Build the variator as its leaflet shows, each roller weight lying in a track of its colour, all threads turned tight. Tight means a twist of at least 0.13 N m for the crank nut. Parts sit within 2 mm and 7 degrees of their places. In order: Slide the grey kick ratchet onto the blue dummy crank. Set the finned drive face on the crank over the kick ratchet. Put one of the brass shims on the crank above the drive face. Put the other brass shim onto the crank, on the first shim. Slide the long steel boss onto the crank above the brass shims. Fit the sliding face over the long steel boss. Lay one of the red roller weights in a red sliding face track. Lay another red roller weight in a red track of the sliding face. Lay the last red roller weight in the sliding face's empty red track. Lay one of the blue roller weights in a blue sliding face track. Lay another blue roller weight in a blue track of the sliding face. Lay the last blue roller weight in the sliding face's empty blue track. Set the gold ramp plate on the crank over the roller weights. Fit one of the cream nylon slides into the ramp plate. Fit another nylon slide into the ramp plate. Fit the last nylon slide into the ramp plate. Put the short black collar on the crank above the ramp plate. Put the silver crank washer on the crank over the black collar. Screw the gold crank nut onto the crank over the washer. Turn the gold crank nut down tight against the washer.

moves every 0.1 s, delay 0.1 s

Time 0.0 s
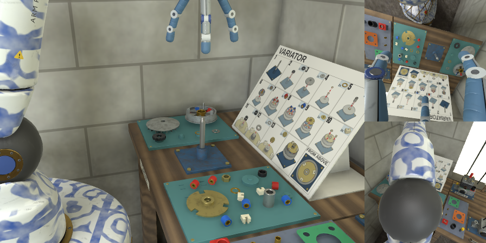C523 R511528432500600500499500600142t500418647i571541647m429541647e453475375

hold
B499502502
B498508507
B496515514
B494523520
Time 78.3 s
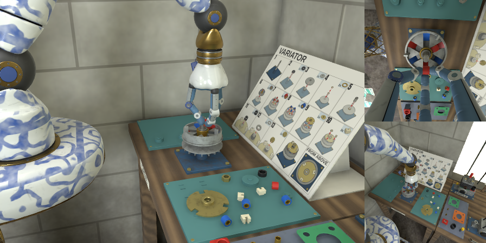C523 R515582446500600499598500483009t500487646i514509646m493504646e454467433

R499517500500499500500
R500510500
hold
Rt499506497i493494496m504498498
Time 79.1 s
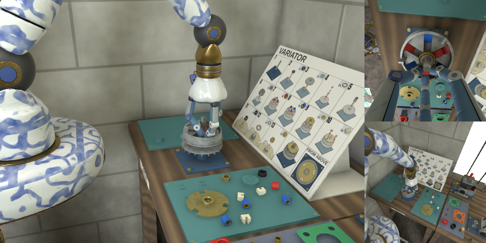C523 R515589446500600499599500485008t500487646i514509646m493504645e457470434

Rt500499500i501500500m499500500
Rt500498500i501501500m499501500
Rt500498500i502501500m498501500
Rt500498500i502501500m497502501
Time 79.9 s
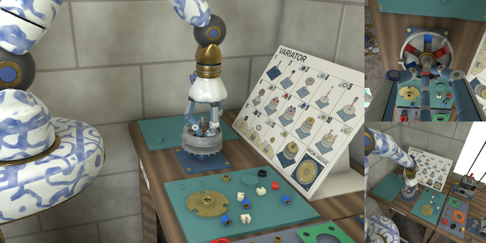C523 R515589446500600499599500485015t500483646i517511646m492504644e457470434

R500499499
R500494499m494503503
R501487499i499500500
R503477497i498499500
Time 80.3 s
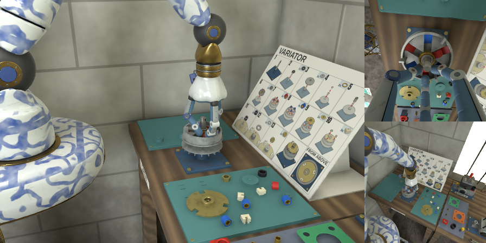C523 R515588446500600499599500485017t500483646i518511647m490506645e457469434

R507471494i498498500m497502500
R513475489500502500500t500499501
R520485484500505500500
R529499477499510500500
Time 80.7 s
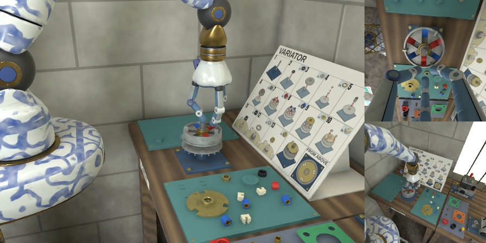C523 R518578443500600500599500484020t500483646i516510647m485508646e454466431

R536511471499514500500
R538520469500516500500
R537525470501516500500
R536528471500516499500
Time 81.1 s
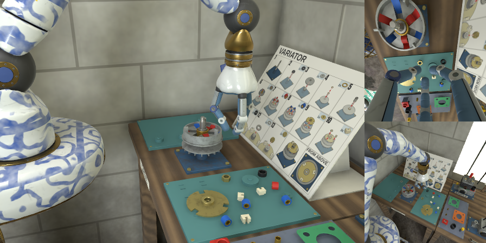C523 R532581432499600499594500466020t500482647i516509647m484509646e464473430

R535529471500516499500
R533529473500517499500
R529527477500516499500
R521521484500512499500
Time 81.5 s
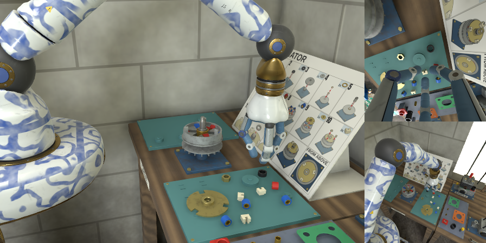C523 R547593420499600499583501444020t500482647i516509647m484509646e479486427

R513514489500508498500
R506506495500504499500
hold
hold
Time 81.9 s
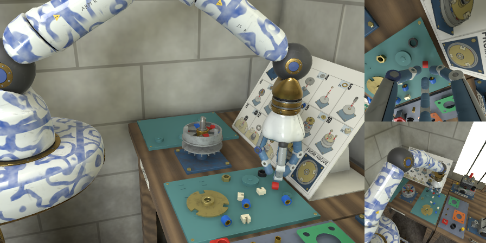C523 R553599415500600499575500434020t500482647i516509647m484509646e485494425

R500500500
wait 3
R500505500500499500500t500497499i502501500m497502500
R499510500500498500500
R499515500500498500500t500498500i502501500
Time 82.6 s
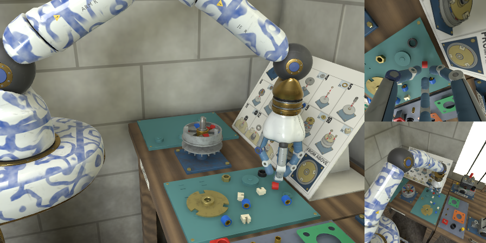C523 R553600415500600499575500434021t500481647i516509647m484509646e485494425

R500515500
R500512500
R500508500
hold
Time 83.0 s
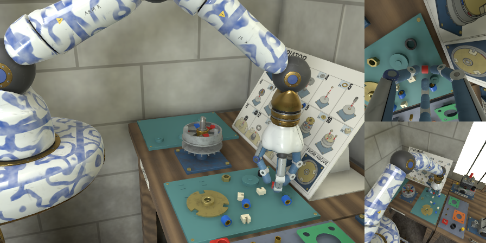C523 R553606415499600499576500436026t500479647i518510647m482511646e487497425

R500501500
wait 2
Rt500503500i498499500m502499500
Rt500505500i496497500m504498500
Rt500505500
